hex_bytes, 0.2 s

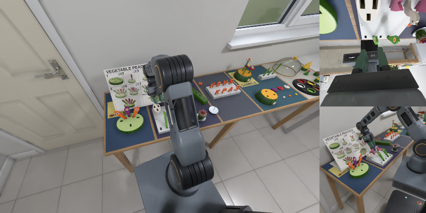R -8 568 495, 24 87 -43, 87 1 50, 26. Base. Head -24 52. Camera 1496, 0 78 62, 100 0 0

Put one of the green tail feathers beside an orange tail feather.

7C68AC9BC9187A49D8B7D800800800800800
